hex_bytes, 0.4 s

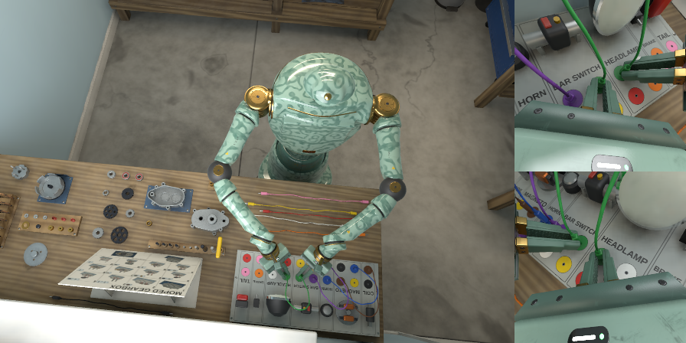R 116 1428 89, 44 70 -56, -78 -1 -63, 11. L 182 1427 83, -50 70 -50, -70 1 71, 11. Base. Camera 1477, 0 94 34, 100 -1 0

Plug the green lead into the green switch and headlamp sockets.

84B80579A800800800FFF82280B7D2800800800FFF800800800
